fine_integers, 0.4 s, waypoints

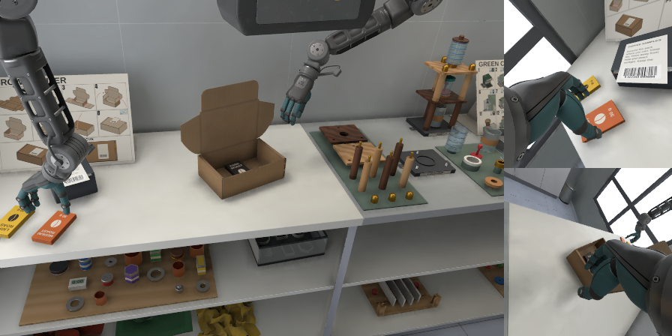R 206 -162 163, 11 7 -99, -60 80 -1, 41, tips 15 19 124, 21 75 126, 4 75 126, -12 76 122. L 86 612 70, 0 1 -100, -56 -83 -1, 76, tips 15 -1 124, 21 -92 125, 4 -92 125, -13 -92 121. Base. Camera -872 456 762, 77 -33 -55, -37 -93 5
20592,-16161,16348,-9576,28581,516,4150,1486,1864,12449,2116,7503,12561,371,7526,12569,-1223,7601,12161,8577,61155,6955,-29948,9218,22,7560,1473,-140,12434,2133,-9179,12515,373,-9220,12546,-1296,-9236,12137,0,0,0

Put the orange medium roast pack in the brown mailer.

20611,-16144,16364,-9576,28581,519,4162,1499,1840,12450,2113,7509,12559,374,7532,12565,-1298,7602,12158,8597,60781,1936,-29956,9251,23,7625,1489,-103,12422,2126,-9240,12466,377,-9313,12476,-1293,-9250,12138,2,13,1
